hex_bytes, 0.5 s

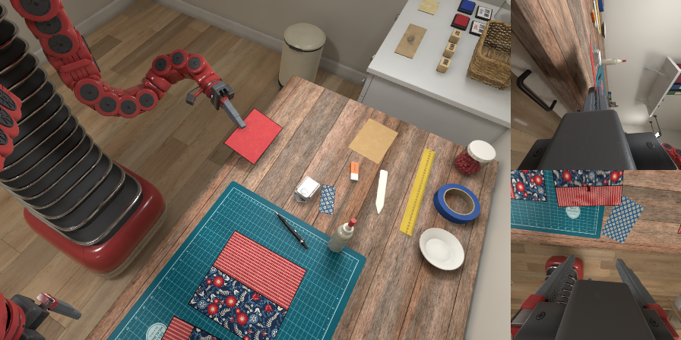R -304 601 47, 0 100 0, -51 0 -86, 80. L -9 728 617, 58 20 -79, 12 -98 -16, 2. Camera 785, 4 84 54, 100 -4 0

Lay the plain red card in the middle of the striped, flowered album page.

8008018008008008000006FB8C893985B8107C6FFF
